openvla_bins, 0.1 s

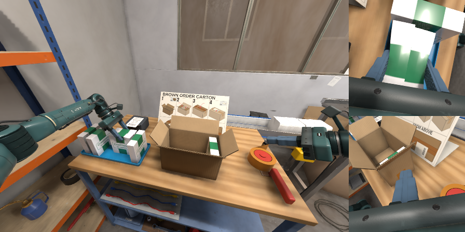R 337 84 403, -63 10 77, 70 -36 62, 0. L -268 98 619, 49 80 35, -20 49 -85, 58. Base. Head 8 30. Camera 506, 0 -87 -50

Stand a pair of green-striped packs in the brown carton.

128 128 128 128 128 128 0 128 122 125 128 128 128 129 128 128 128 128 128
